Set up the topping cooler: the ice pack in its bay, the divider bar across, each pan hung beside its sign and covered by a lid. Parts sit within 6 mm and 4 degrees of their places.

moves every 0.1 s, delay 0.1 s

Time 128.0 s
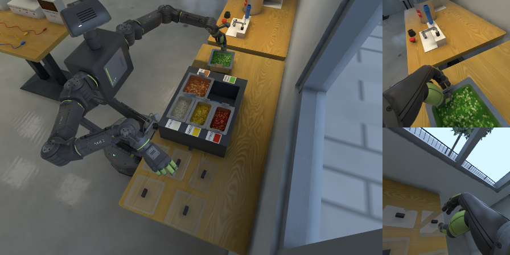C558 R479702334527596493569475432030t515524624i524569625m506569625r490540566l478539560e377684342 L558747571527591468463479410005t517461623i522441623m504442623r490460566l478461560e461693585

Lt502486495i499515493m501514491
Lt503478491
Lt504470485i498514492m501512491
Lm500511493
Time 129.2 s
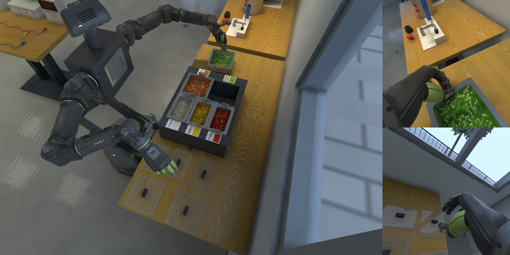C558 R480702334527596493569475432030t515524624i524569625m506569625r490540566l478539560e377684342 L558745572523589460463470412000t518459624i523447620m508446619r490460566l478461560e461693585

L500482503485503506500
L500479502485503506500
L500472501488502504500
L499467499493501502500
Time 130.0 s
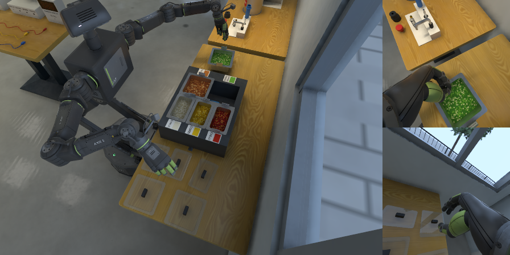C558 R479702334527596493569475432030t515524624i524569625m506569625r490540566l478539560e377684342 L558729572513577438462446425000t516455623i523449619m506452615r490460566l478461560e465690581

hold
hold
L499498500t501492495i501492504m500486509
Lt498528502i502477506m501474510
Lt498539502i501465505m501463509
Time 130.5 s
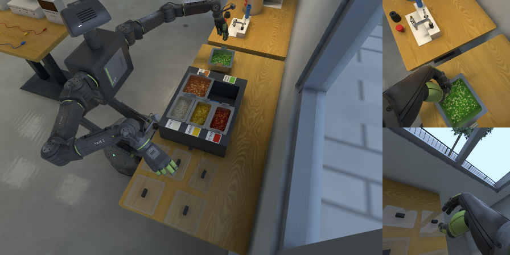C558 R479702334527596493569475432030t515524624i524569625m506569625r490540566l478539560e377684342 L558730572513577438462446425000t517454622i524445621m506448618r490460566l478461560e465690581

Lt498546504i502460503m500460504
Lt500538499i499467499m499471502
Li499481499m499480500
Lm499488499
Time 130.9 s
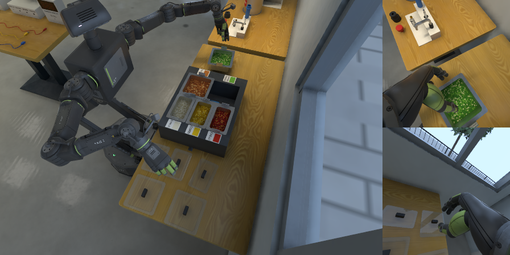C558 R479702334527596493569475432030t515524624i524569625m506569625r490540566l478539560e377684342 L558730572513577438462446425086t515503625i525400626m507403626r490460566l478461560e465690581

Lt500506498i499497499
Lt500503499
hold
L499499500502500499500t500485501i500509500m500511500
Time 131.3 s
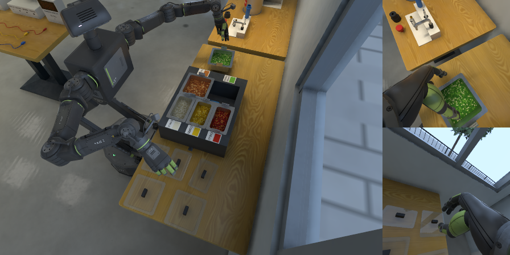C558 R479702334527596493569475432030t515524624i524569625m506569625r490540566l478539560e377684342 L558730572513577438462446425096t515512623i524398626m506394625r490460566l478461560e465690581

L499501501506499498500t500483502i500509500m500513501
L499502502509498497500t500484501m500512500
L499503503512498495500t500487500i500508499m500512500
L499504503514498494500t500488500i500510500m500512500
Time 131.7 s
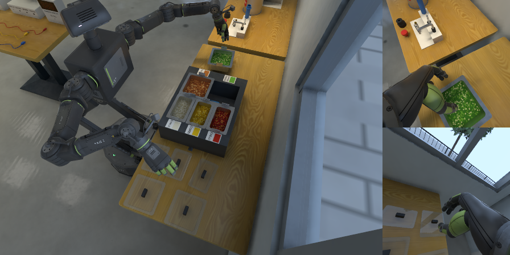C558 R479702334527596493569475432030t515524624i524569625m506569625r490540566l478539560e377684342 L558731573516583446462455419073t515495625i523408626m506407625r490460566l478461560e464690582

L499504503515497494500t500486500i500511500m501512500
L498507503513497494500t500488500i500511500m501512500
L499514501510498495500t500490500i500511500m500512500e495499505
L499516501506499498500t500498500i500511500m500510500e498501501
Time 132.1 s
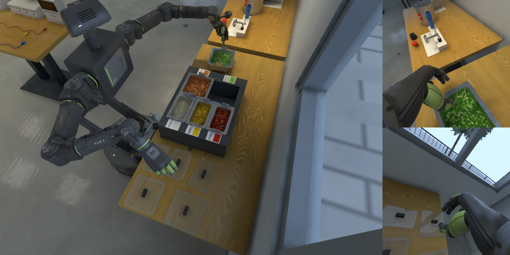C558 R479702334527596493569475432030t515524624i524569625m506569625r490540566l478539560e377684342 L558734575526590464462475411044t515480625i523421626m507422625r490460566l478461560e461691585

L499509501503500499500t500498500i500505500m500505500e501502500
L499503500
L499500500t501488497i500505498m500505498r500500498l501500498
Lt500497499i500503499m500502499r500500499l501500500
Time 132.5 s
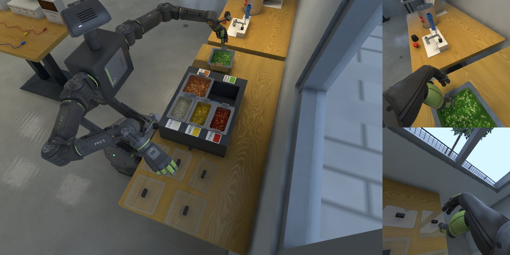C558 R480702334527596493569475432030t515524624i524569625m506569625r490540566l478539560e377684342 L558739575527591468462480410033t515477625i523428626m507429625r490460566l478461560e460691585

Lt501490498i500507499m500506499r500499498l501500498
Lt500502501i500499501m500500501r500500501l500500501
L499502499t499504501m500498501
L499510499499500500500
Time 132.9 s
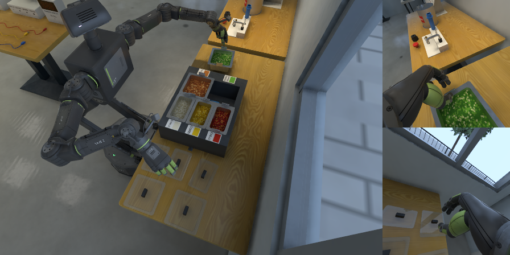C558 R479702334527596493569475432030t515524624i524569625m506569625r490540566l478539560e377684342 L558739575527591468462480410022t516470623i523433625m507434625r490460565l479461559e460691585

L499516498
L499517498499500500500
L499514498
L498507500
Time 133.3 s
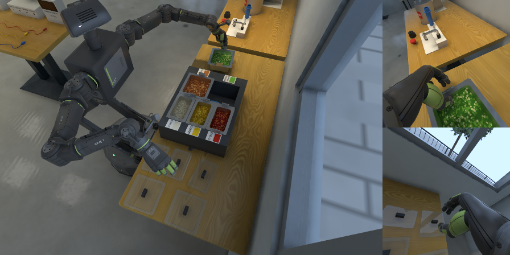C558 R479702334527596493569475432030t515524624i524569625m506569625r490540566l478539560e377684342 L558746574527590467462478410029t515475624i523431625m507431625r490460566l479461560e461692585

L498502500
hold
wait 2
Lt501488500i498507500m497508501
Lt503477496i498516495m498515493
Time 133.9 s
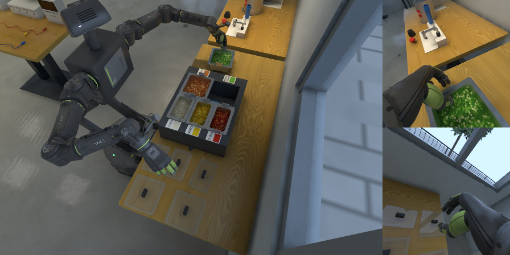C558 R479702334527596493569475432030t515524624i524569625m506569625r490540566l478539560e377684342 L558747574527590467462478410029t515475624i523431625m507431625r490460566l479461560e460693585

Lt503476496i498516495m498515493
Lt503482495i499515494m500515492
Lt502486495i499515493m501513491
Lt503478491m501513491
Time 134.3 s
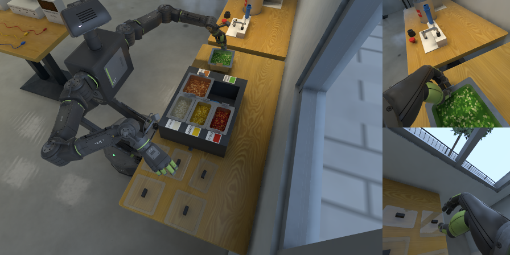C558 R479702334527596493569475432030t515524624i524569625m506569625r490540566l478539560e377684342 L558748574527590467462478410000t517457623i522443622m504444620r490460566l479461560e460693585

Lt504471486i498514492
Lt503469484i498512493
Li498512494m498511493
hold
